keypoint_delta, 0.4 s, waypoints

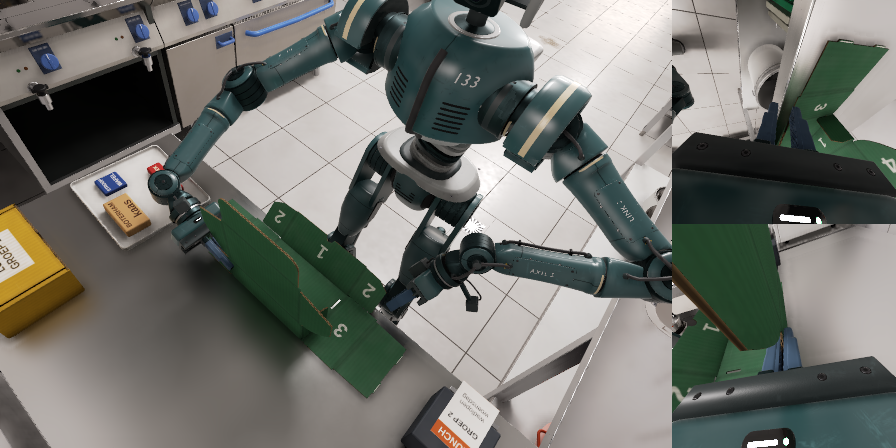R -125 741 438, 71 34 -61, -66 4 -75, 2. L 228 765 380, -54 83 -11, -58 -47 -67, 18. Base. Camera 806, 10 79 60, 99 -13 0

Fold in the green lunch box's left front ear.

R500500500497501496503500503 L497531552479469476474481470 B500500500
